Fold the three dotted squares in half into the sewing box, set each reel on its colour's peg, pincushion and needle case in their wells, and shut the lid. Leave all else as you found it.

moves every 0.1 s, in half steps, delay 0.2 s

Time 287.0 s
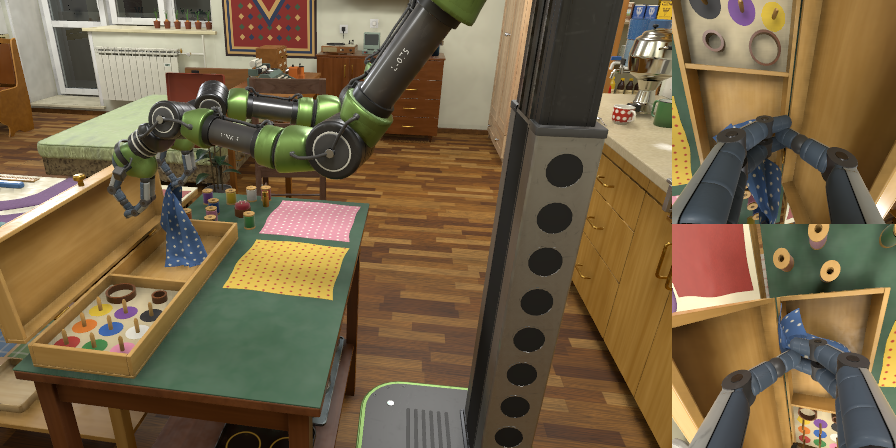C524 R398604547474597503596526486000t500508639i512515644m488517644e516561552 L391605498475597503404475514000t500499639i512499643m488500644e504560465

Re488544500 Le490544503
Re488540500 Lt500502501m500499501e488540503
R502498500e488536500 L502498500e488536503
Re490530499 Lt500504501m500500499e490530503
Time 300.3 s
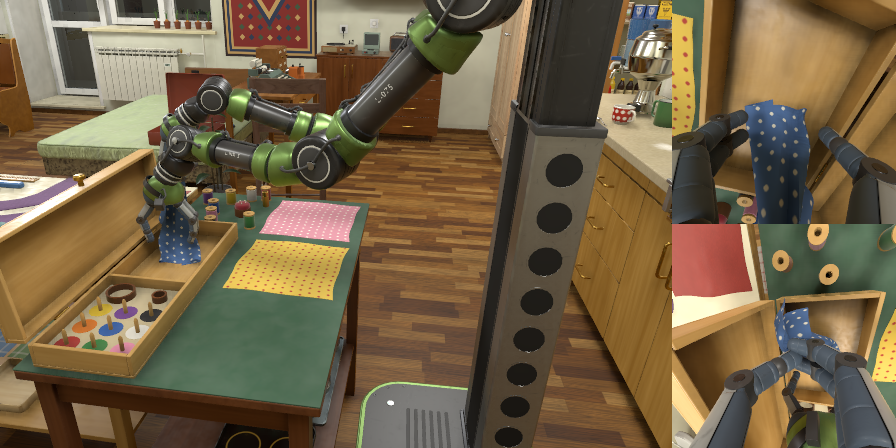C524 R399603550475597497596524486000t500510639i512512644m488516645e513574554 L404629518500600503400500491077t500548646i512453647m488453647e497567477

hold
hold
hold
hold
hold
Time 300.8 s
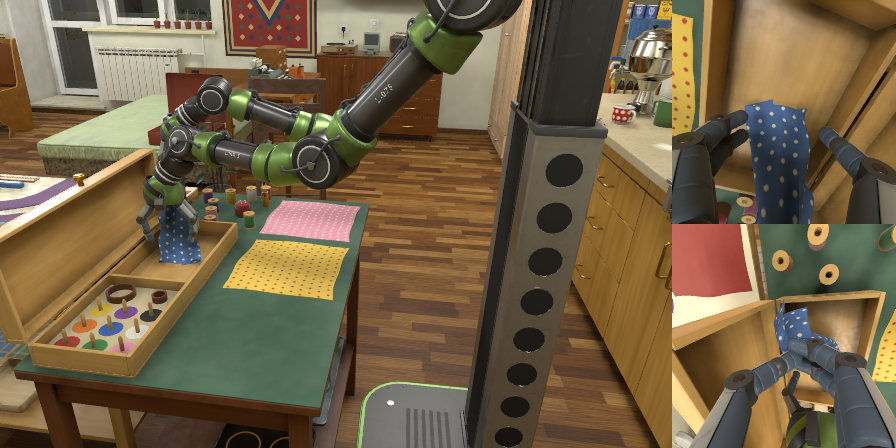C524 R399603550475597497596524486000t500510639i512512644m488516645e513574554 L404629518500600503400500491077t500548646i512453647m488453647e497567477

L500506502500498500500i500501500m500501500
L499516504500494498500i500501500m500500499
L495526507498492496500t500495500i500504500m500504500
L493530509498490496500t500498500i500502500m500502500
L491532509498490498500t500493499i500506500m500506500
L493532509498490498500t500501500i500500499m500501500
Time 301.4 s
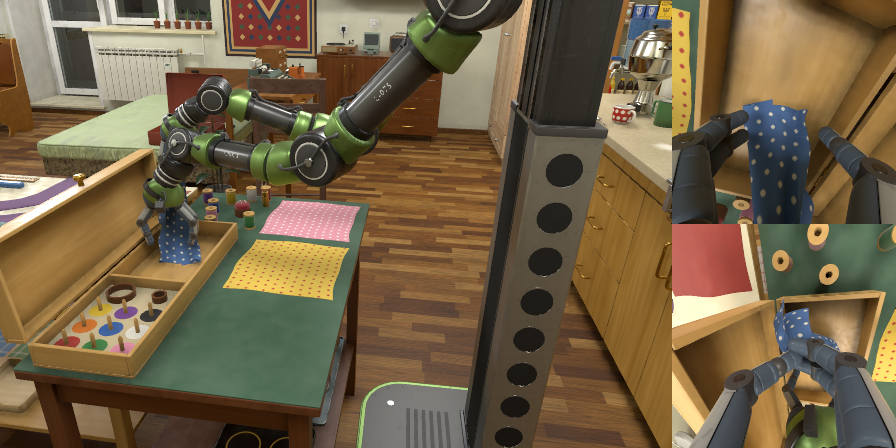C524 R399603550475597497596524486000t500510639i512512644m488516645e513574554 L403632519502600503401502488074t500546646i512455647m488455647e494564479

L495532509t500501500i500499500m500499500
L499528510i500498500
L501526510500500498500
L501524510
